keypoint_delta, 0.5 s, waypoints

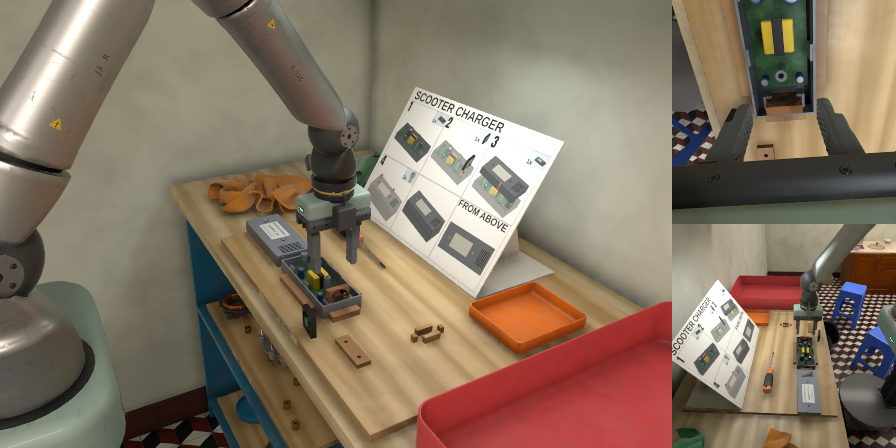R -1 489 831, 0 100 1, 88 0 48, 57. Camera 1391, 0 45 89, 100 -1 0

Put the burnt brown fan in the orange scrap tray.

R507510487501501499501501499
